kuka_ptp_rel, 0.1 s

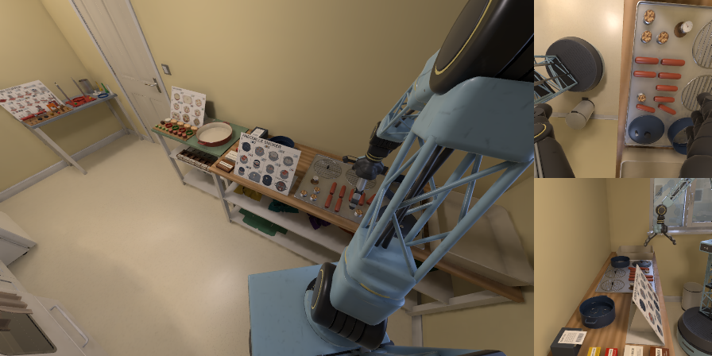R joints 30 13 -4 125 1 42 0, 470 -275 305, 0 0 -100, 82 -57 0, 152, tips 0 -120 156, 30 119 160, 0 119 160, -30 119 160. Torso joints 603. Base. Camera 17 193 933, 66 -9 -74, -13 -99 0

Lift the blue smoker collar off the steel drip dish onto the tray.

PTP_REL {A1 -0.05, A2 0.07, A3 0.00, A4 -0.07, A5 -0.02, A6 0.02, A7 0.07}
SET_base({forward 24.8, left 0.0, turn_left -0.07})
